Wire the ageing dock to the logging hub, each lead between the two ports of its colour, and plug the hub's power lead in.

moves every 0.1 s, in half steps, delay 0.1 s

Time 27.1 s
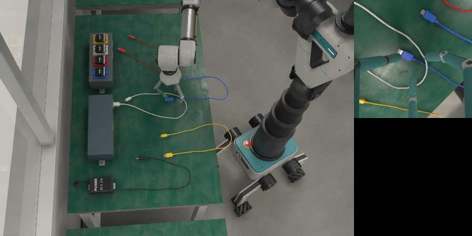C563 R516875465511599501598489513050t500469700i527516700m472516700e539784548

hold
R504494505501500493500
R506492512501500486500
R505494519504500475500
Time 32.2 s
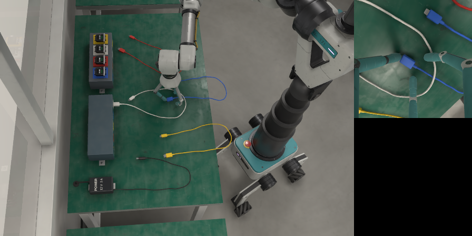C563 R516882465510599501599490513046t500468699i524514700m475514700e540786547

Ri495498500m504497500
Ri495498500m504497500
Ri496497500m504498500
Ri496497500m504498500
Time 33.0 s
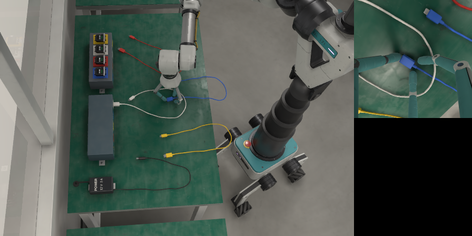C563 R516882465510599501599490513032t500467699i514508700m484509699e540786547

Ri496498500m504498500
Ri496497500m504498500
Ri496497500m504498500
Ri499500500m504498500
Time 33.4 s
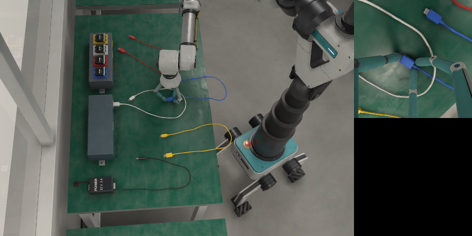C563 R516882465510599501599490513025t500467699i510506700m489506699e540786547

Rm504497500
Ri498499499m500499500
R503500500500500500500t500502500i495497498m503498498
R506500502499500514500
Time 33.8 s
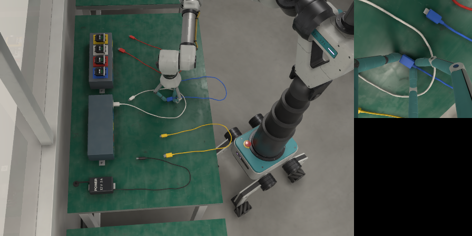C563 R516882465510599501599490513023t500467699i509506700m492505700e540786547

R510498503497500530500
R516498502495500542500
R517496501493500548500
R518496499492500549500t500502500
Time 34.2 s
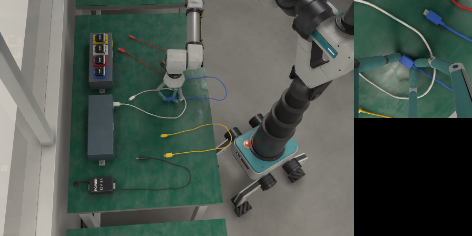C563 R516882466495600500599505513021t500468699i507505699m492505699e543787552

R517496498492500549500i497498499
R514496498495500536500
Ri496498499m504498499
Rt500501499
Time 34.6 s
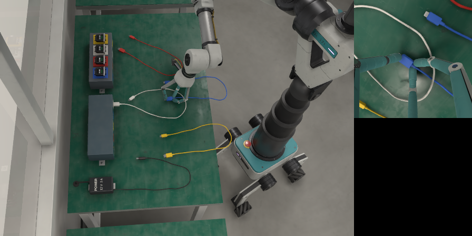C563 R517882466473596497595527513019t500469699i507504699m492504699e546788555

hold
Rt500501500
hold
R503498500
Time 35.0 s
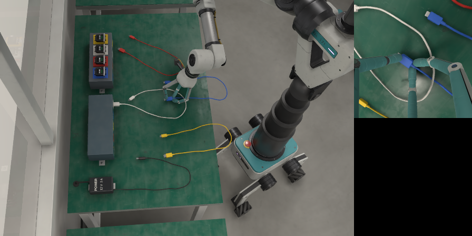C563 R517881465469595496594531513018t500470699i507503699m492503699e547789555

Rt500503500i493497498m508497498
Rt500509498i487493495m514494495
Rt500514496i480489491m520490491
Rt500512496i479490491m521491491
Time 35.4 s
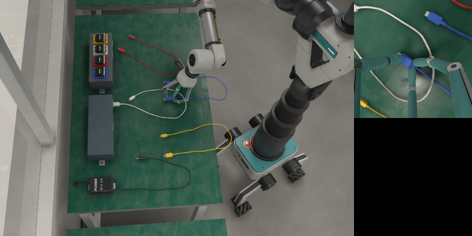C563 R517882465469595496594531513014t500474699i506501699m493501699e547789555

Rt500508498i478492491m521492492
hold
Rm521494492
Rt500506499i477493491m522493491
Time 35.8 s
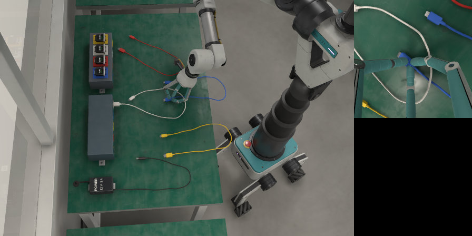C563 R517882465469595496594531513007t500483696i506498699m494498699e547789555

hold
R503494500
R501484498m522493491
R494470495500500503500
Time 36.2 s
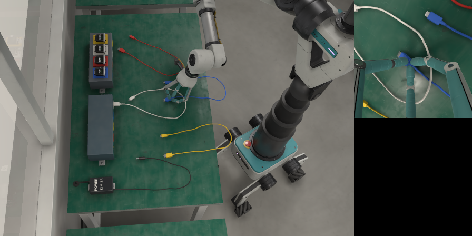C563 R517881465469595496594531513007t500483696i505498699m494498699e547789556

R481452485499500507500
R464442475499502512500i478493491
R439440461498502516500
R418448452497504520500
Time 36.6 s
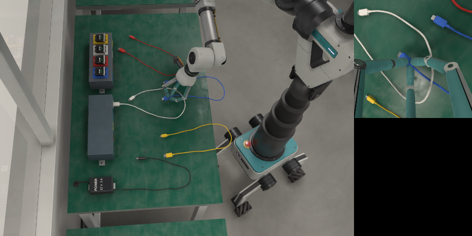C563 R514876464466594496593534512006t500484696i505498700m494498699e546788555

R403460445498504526500
R396474442498506529500m522493491e471520450
R392488440498506529500
R391500441498504529500
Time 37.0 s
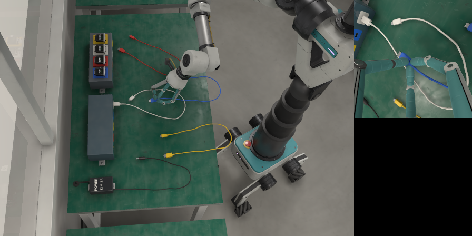C563 R499869456455589496589545510006t500484696i505498700m494497699e541790548

R390512443496504528500
R395524449496504525500
R406534458498502519500
R424538467497502513500
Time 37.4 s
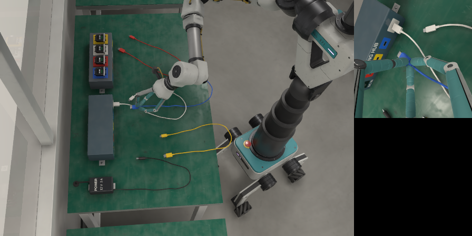C563 R480870447443582496582557507006t500484696i505498700m494497699e538795538

R446536478
R466530489499500504500
R482518497
hold
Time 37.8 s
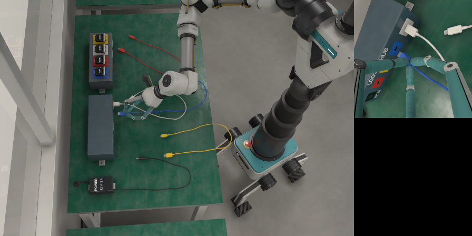C563 R469876442439579496579562505006t500484696i505498700m494497699e536799531

hold
hold
R498500499500500503500
R497504498501500506500
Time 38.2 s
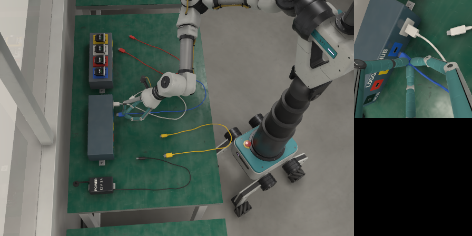C563 R468877442438579495578562506006t500484696i505498700m494497699e536800531

R494504498502502507500
R492504497504502508500
R491500498
R491500498
